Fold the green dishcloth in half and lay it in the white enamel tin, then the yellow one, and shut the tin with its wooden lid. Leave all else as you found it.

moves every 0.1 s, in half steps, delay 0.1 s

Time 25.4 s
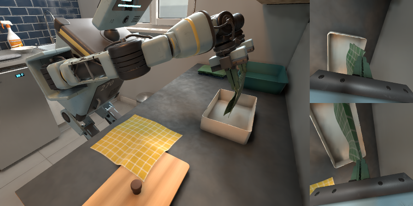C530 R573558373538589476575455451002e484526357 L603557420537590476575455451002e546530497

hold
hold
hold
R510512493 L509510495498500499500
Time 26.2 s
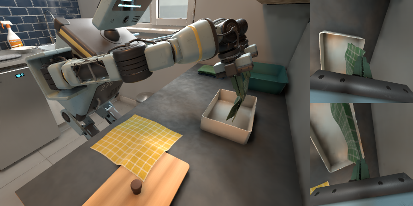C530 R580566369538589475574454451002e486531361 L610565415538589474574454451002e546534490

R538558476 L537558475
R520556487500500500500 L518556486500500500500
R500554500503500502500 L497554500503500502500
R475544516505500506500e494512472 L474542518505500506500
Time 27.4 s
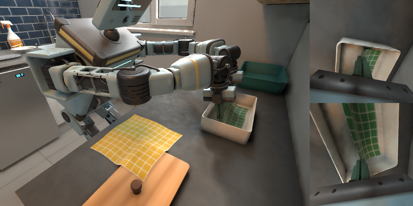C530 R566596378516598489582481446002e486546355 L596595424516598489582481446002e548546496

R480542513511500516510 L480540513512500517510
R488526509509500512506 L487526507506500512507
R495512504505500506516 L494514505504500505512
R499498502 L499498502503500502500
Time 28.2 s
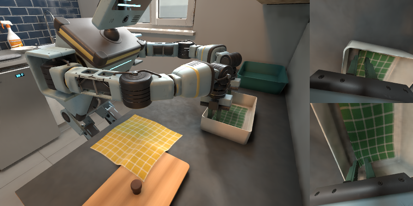C530 R563602380507600495583491445020e487549356 L593600426507600496583492445020e547548493

hold
hold
hold
R500486500500500503500 L499488502500500503500
R499468502502500504500 L499472502
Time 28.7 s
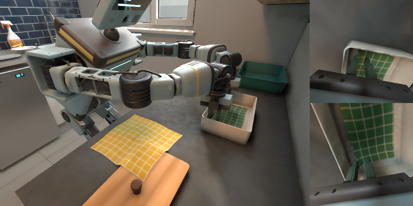C530 R563601380507600495583491445020e487548356 L592600426506600496583492445020e547548493

R498450503502500504500 L499454502502500501500
R496438502502500504500 L496442502503500502500
R497420500 L497424500
R492414497502500501503 L492414497502500501503e495452486
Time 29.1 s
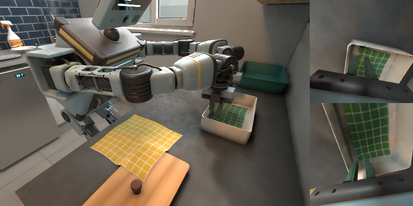C530 R563589380504600497583495445020e487542359 L592589426505600497583495445020e547542491

R465430486e480462464 L465430483e498458493
R433456469500500503503e460476421 L436456468500500503503e495478496
R413478456e444492402 L415478457e501488496
R406498455502500504503e437508401 L407496454500500503504e499494489
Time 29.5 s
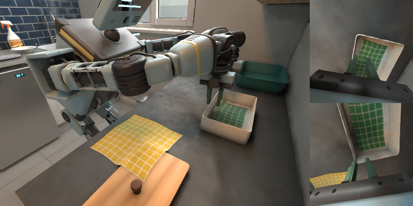C530 R553576376503600497584496445026e480536345 L582576422503600497583496445026e546536490

R403504456e434514409 L404502454502500504500
R400506456502502504504e431514416 L403504456502500504503
R401506454502502504500e423508423 L404502454
R401506454504500505500 L404502454500500503500
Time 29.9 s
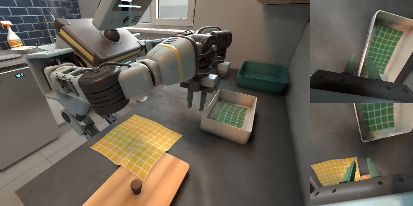C530 R533577366502600498583497445033e465539326 L562577412502600499583498445033e545536486

R405506457 L406502455500502503500
R406518458502500504503 L409516458502502504503
R411520459 L413518459
R415526463 L416524461
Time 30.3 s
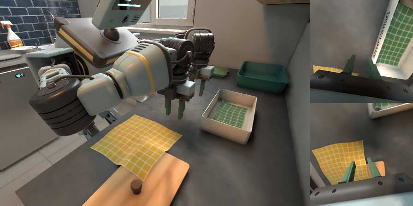C530 R515578358500600499583499445036e452541317 L544578403501600499583499444036e544536479

R418532465 L421528462e486506459
R423534466e418516469 L424532464e485506458
R426536465e416512475 L426532465e485514458
R427536467 L427534467e481518455
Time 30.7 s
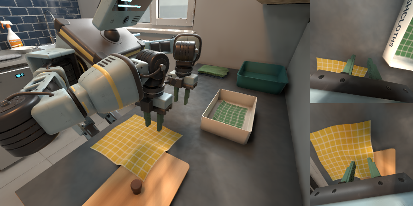C530 R495585349500600500583500445036e429546307 L525585394501600500583499444036e540538467

R427538467 L428536465e479512456
R430538466 L428536465
R429538468 L427534467
R430534469 L430534469
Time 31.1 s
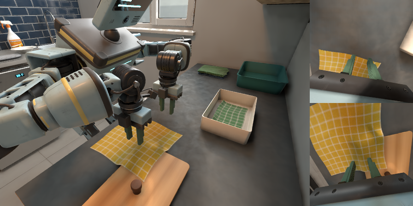C530 R480593342500600500583500445036e410549305 L509593386501600500583500444036e534542457

R444526475 L447526474499500502500
R463518482 L463518482
R483510492 L482508491
hold
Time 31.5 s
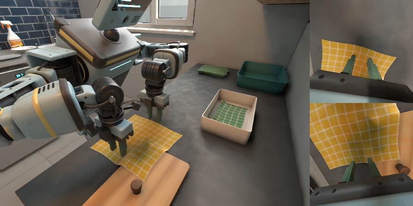C530 R469598337500600500583500445036e399550305 L499598381500600500583500444036e531544451

R500500500
hold
R500502500502500501496 L500502500
R499518502502502501500 L502518501
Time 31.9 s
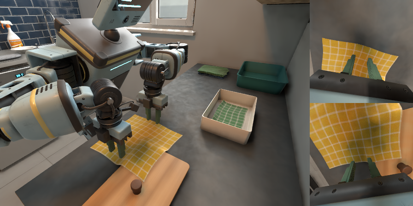C530 R469599337499600500583501445032e399550305 L499598381500600499583500444036e531544451

R498536503500502500500 L502536504
R498542503 L502542504503500500500
R498536503 L500536503
R499524502 L500524500
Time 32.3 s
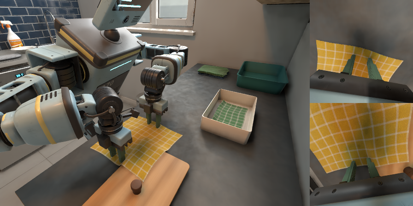C530 R468607337499600500583501444032e398552306 L499605382500600501583500444036e531549451

R499512502 L500512500
hold
R500508500502500501493 L500508500500502500492
R500506500
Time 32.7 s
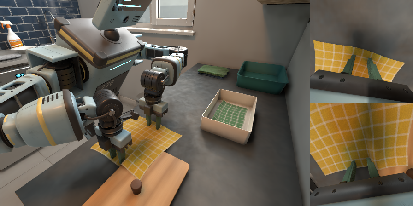C530 R468607337499600500583501444027e398552306 L499606382500600500583500444031e531549451

R500504500501502498490 L502506501500500500490
hold
R500504500500500500494 L503506500500500500491
hold
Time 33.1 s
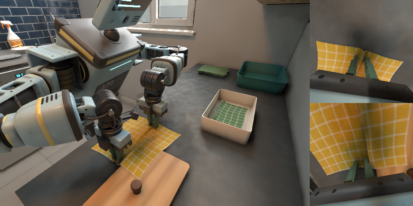C530 R468607337500600500583500444012e398552306 L499606382500600500583500444013e531549451

R503504500500500500495 L500506500500500500495
hold
L502506501500500500495
R501506498
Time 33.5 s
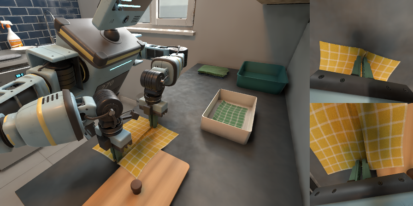C530 R468607337500600500583500444007e398552306 L499606382500600500583500444002e531549451

hold
R501504498
hold
hold
R501504498500500500497
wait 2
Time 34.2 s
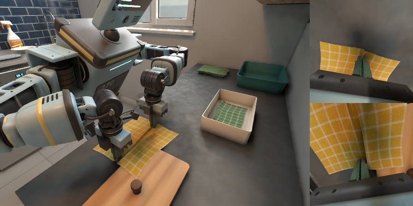C530 R468607337500600500583500444002e398552306 L499606382500600500583500444002e531549451

hold
R500504500500500500497
hold
hold
R500488500500500500505 L500490500
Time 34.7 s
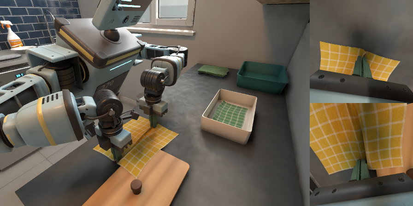C530 R468607337500600500583500444002e398552306 L499606382500600500583500444002e531549451

R500470500 L501472498
R501440498 L503444500
R502418501 L503422502
R511408506 L511410506
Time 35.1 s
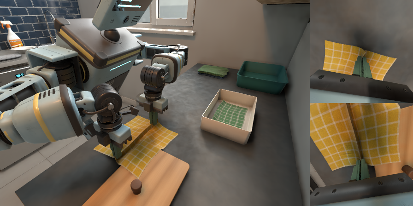C530 R468600337500600500583500444002e398551306 L499600382500600500583500444002e531546451

R521410511498500499500 L523412510500500497500e505446516
R541420519496500495500 L543420520498500493500
R558430530495500491500 L557430531496500492500
R574446539495500491500e593474504 L572446541495500491500
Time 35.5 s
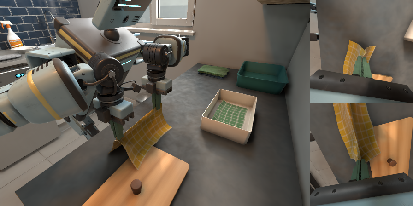C530 R475579341503600498583497444002e411545305 L506579385503600498583496444002e534534458

R583458543493500490500e598470510 L581458545493500490500
R587466544491500488500 L587466547493500490500
R587468544491500488500 L587466547493500490500
R586470546491500488500e584458529 L587468547493500487500e524484571
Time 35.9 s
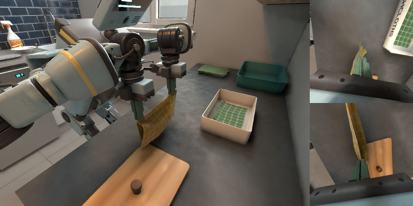C530 R493570350511599493582487444002e433539309 L523570395510599493582487444002e540530472

R586470546493500487500e577452534 L587468547493498487500e518482569
R589468546493498487500e575466537 L586468549493498487500
R590472544493498487500e577474544 L586470549494500488500
R589472541491500488500e573472549 L589468546494500488500
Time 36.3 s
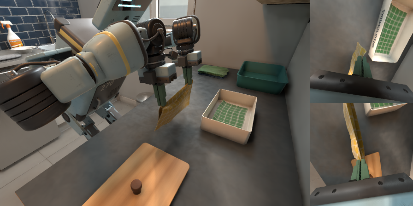C530 R512563361519597488581477446002e450531317 L542563406520597487581477446002e544528487

R591472540491500488500 L591470542491498488500
R594478535493500490500 L595476538491498488500
R598486527493498490500 L597486532493500490500
R602492518493498490500 L599492523496500489500
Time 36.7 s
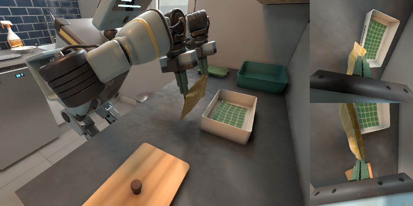C530 R532558369526595482579468447002e465527330 L561557415527595482579467448002e545529498

R604496512493500490500 L602496515496498489500
R604502506495500491500e549496558 L604500512496498492500e500504507
R605504505495500491500e545496563 L604504509496500492500
R603502504495500491500 L601504507495500491500
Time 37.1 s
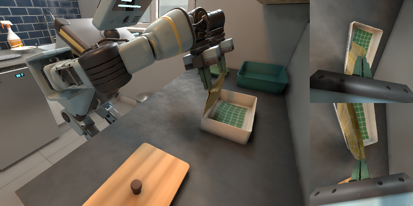C530 R551557372531593479577462449002e474526340 L581556418532592480577462449002e546530500

R596502503495498491500 L594504506495500491500
R573504501 L571502506
R547504498496500495500 L544500501498498496500
R522502494 L521498499
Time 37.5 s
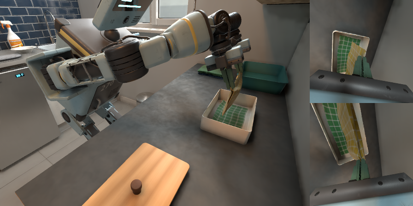C530 R572558374536590477575457451002e484527356 L601557420536590476575457450002e546532496

hold
hold
hold
hold
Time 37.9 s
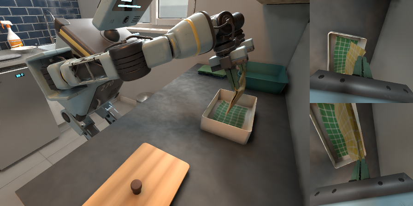C530 R573558374538589476575455451002e484527357 L603557419537590476575456451002e546532496

hold
hold
hold
hold
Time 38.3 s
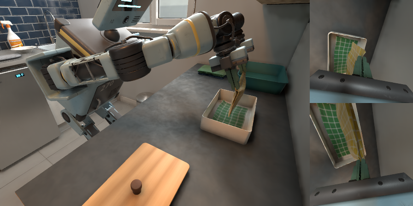C530 R573558374538589476575455451002e484527357 L602557419537590476575456451002e546532496

R510510493500500500490 L509510495498500499500
R522522484 L521522486
R537538475498500499500 L537540475500502497500
R547550468497500498500 L546552470498502496500
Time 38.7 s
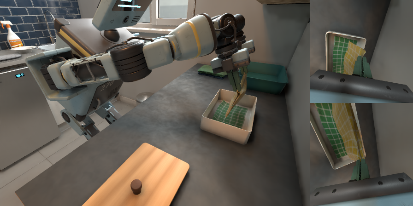C530 R576561372537590476575456451002e486530359 L605560417538589475575455451002e546534492

R546556467497500498500 L545556471
R537556475 L537556478
R517556488500500500500 L519556489500500500500
R496552502502500504500 L498552503503500502500e502518507
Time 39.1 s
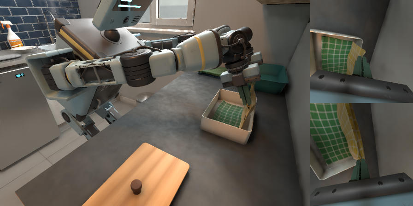C530 R585573366538589475575455451002e489537365 L614572412538589474574454451002e546540484

R474542518504502508500 L473542519507500508500
R455534529506500512500 L456532531509500512500
R447532533509500515500 L448532535509500515500
R448538531511500516500 L450536535509500515500
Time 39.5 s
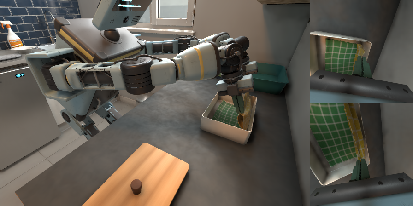C530 R578582370532592478577461450002e487541358 L608581416533592478577461449002e547543491

R453542532512500517500 L453542535511498516500
R455544529512500517500 L456544531512498517500
R462546524511502519500 L461546528513500520500
R467546520513500520500e502518501 L467546523513500520500e500510500
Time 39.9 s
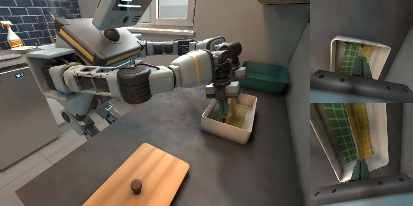C530 R568591376521597486581475447002e486546354 L598590422522597486581474447002e548547496

R474546518513500520500 L474546520514500518500
R480540513509500517510 L478540516512500517510
R487528507507500513507 L487526510509500512507
R494510505505500506511 L495510504505500506518
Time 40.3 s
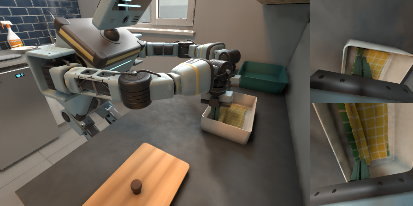C530 R563600380508599494583490446012e487550356 L593599426509599494583489445009e547549494

R498500503
R499496502 L497498500500500503500
hold
L500498500
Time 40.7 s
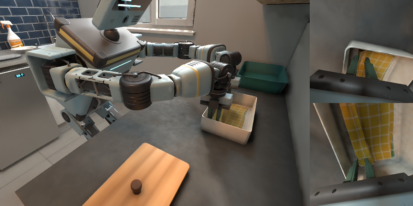C530 R563600380506600496583492445020e487550356 L592599426506600495583492445020e547549494

hold
hold
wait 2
R499486502502500501500 L499488502502500501500
R499470502502500504500 L497474500503500502500
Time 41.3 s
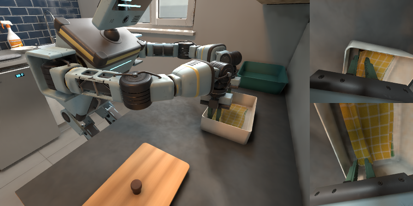C530 R563599380506600496583493445020e487549356 L592598426506600495583493445020e547549493

R499450502 L497454500503500502500
R496434502502500501500 L499438502
R496420499 L498422503502498501500
R492416491503502500504 L496416505
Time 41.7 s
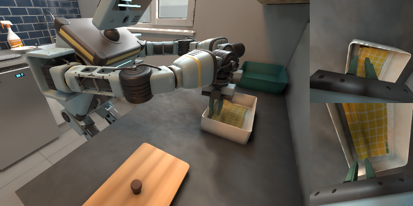C530 R562586380505600497583495445020e487543358 L592586427505600497583495445020e547543491

R469436471505506496500e475468450 L489434517e499462514
R445464447509510492505 L480462533502500501500
R430486434511512489500 L473484542
R425500430513514490504 L471494544
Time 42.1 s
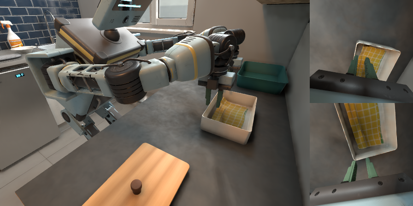C530 R552576371510599503579493440027e478540340 L588576433504600498584495445020e547538498

R422504430513514490500 L473500545500500503500
R422504430513514490504e407524408 L475500546
R424504429513514490500e401518419 L473498545500500503500
R424504429513514490504 L472498546
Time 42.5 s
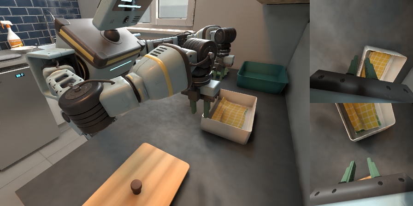C530 R538576357518598509573493432035e463544324 L583576442503600498584496445020e547539507

R424502431514514488500 L472498546503500502500
R425506430513514490504 L472500546
R425504430513512490500 L473498545500500503500
R425502430513512490504 L473500545500500503500e489496547
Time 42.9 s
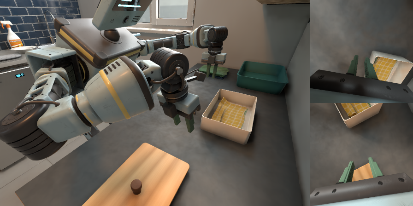C530 R520577340529594517564494423043e434550308 L576575453502600499584498445020e545540521

R425502430511514489500 L473500545
R427504431511514489503 L474498543
R427510434513512490500 L475498542500500503500
R430514434513512490503 L478498536
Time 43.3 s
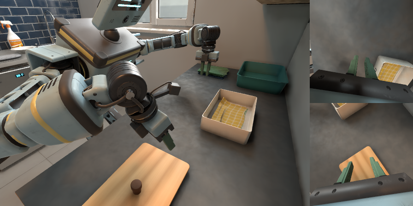C530 R504578325539589522555496417050e409552305 L570575462501600499584499445020e542540531

R435524437510512490500 L484500528
R438534442510512490500 L487500520502500501500
R445542447509510492500 L493500512
R451546452508508493503 L498500506
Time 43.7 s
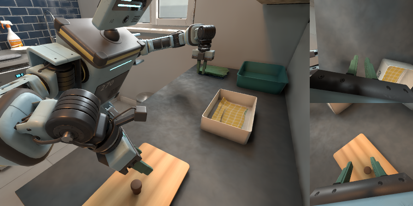C530 R490585312548584525548499412053e388551308 L567575467501600500584499445020e540541536

R462540464506506495500
R474528478505504496500 L500500500
R487514490
L500500500
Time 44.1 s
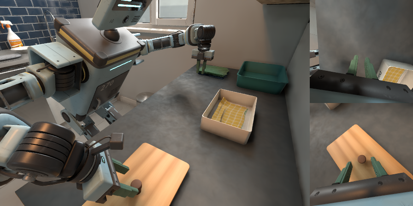C530 R484591307551582526545501411056e381549310 L567575467500600500584500445020e540541536

hold
hold
R506510502500500500497
R511522506
R515534507497500500494
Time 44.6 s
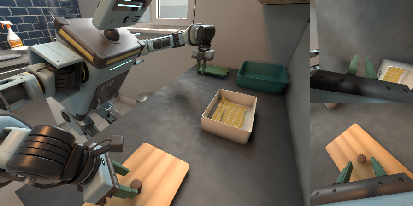C530 R485594307551582526545501411053e382549310 L567575467500600500584500445020e540541536

R518536509497500500491
R518532509
R515524507
R508512503
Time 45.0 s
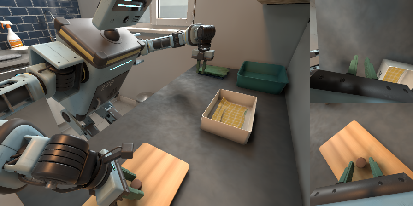C530 R489600309551582525545500411044e385552309 L567575467500600500584500445020e540541536

hold
hold
R500500500500500500460
R500500500500500500460
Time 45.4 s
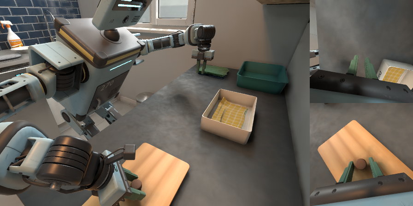C530 R489601309551582525545500411035e385552309 L567575467500600500584500445020e540541536

R500500500500500500465
hold
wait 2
R502484501
R507466508
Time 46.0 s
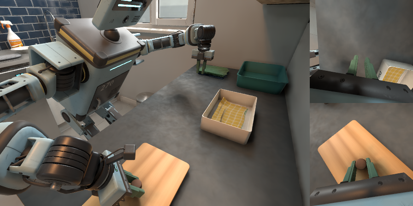C530 R489600309551583525545500411029e385552308 L567575467500600500584500445020e540541536

R518440526
R529424545
R539424558e537494488
R548434565
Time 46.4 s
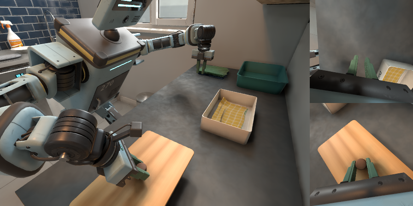C530 R495587317551583525544500410029e390551307 L567575467500600500584500445020e540541536

R555446573
R559456578502500501500
R565464580
R570472579
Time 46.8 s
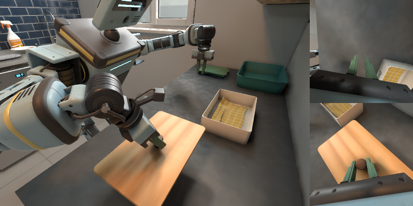C530 R508577334550583525544500410029e408552305 L567575467500600500584500445020e540541536

R573482576
R575490573e600498511
R578494573e596496516
R578496573e602496525
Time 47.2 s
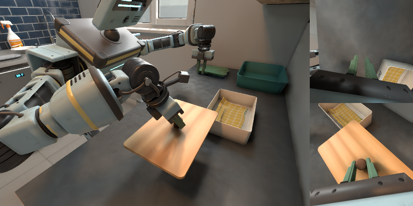C530 R522575348550583525544500410029e424553306 L567575467500600500584500445020e540541536

R578496573500498500500e600496531
R579496571e595494538
R582496568e594494545
R585498563502500501500e594492552
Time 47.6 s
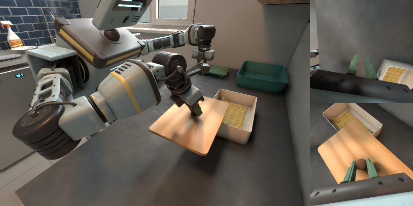C530 R542575366549583525545500411029e450551315 L567575467501600500584500445020e540541536

R589498558e587494557
R593494556e582490563
R593494554e578490570
R592496551e579488578
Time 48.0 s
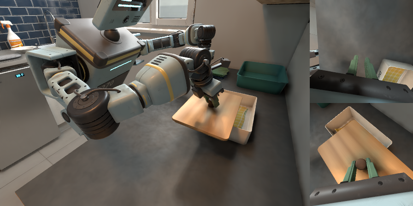C530 R561575379548584526545502411029e469550330 L567575467500600500584500445020e540541536

R591498550500500500500e574484585
R586502549e566484588
R581504549
R570508546
